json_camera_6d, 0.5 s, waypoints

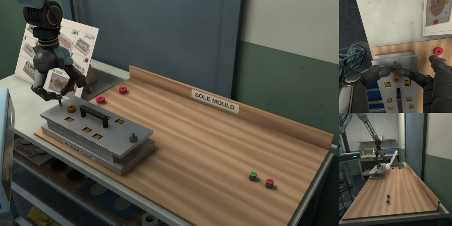R -368 -59 1187, 0 84 55, 72 -38 58, 16, tips 0 -23 158, 30 95 176, 0 16 160, -30 95 177. Base. Camera 729, 0 -84 -55
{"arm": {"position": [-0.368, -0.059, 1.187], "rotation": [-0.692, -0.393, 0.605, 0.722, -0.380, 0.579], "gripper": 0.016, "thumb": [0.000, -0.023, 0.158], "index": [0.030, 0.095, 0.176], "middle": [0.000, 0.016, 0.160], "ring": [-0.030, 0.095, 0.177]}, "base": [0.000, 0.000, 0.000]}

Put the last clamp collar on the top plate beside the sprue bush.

{"arm": {"position": [-0.367, -0.057, 1.187], "rotation": [-0.692, -0.390, 0.608, 0.722, -0.405, 0.561], "gripper": 0.001, "thumb": [0.000, -0.018, 0.156], "index": [0.030, 0.095, 0.176], "middle": [0.000, 0.008, 0.156], "ring": [-0.030, 0.094, 0.177]}, "base": [0.000, 0.000, 0.000]}
